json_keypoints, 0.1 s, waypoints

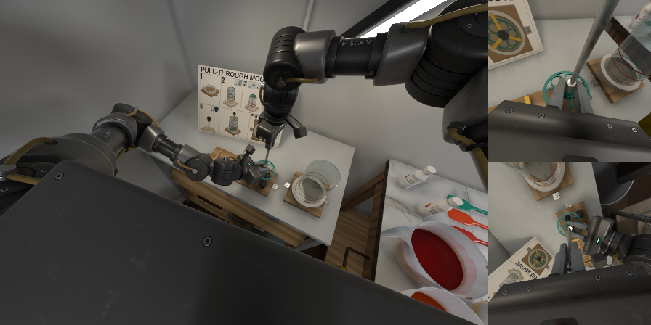R 472 73 238, 0 0 -100, -96 27 0, 8. L 470 75 85, 63 -52 -58, -63 -78 0, 19. Base. Head 21 59. Camera 114 25 707, 48 19 -86, 36 -93 0
{"right": {"points": [472.3, 73.1, 357.5, 485.0, 69.0, 237.5, 458.4, 76.4, 237.6]}, "left": {"points": [394.1, 137.0, 154.3, 457.5, 59.8, 84.8, 482.3, 90.4, 84.7]}, "base": [0.0, 0.0, 0.000], "head": [0.371, 1.031]}

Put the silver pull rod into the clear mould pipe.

{"right": {"points": [472.4, 73.0, 357.9, 481.0, 69.5, 237.9, 461.9, 75.9, 238.0]}, "left": {"points": [393.7, 136.1, 154.6, 463.5, 66.8, 85.1, 476.1, 82.4, 85.1]}, "base": [0.0, 0.0, 0.001], "head": [0.372, 1.028]}
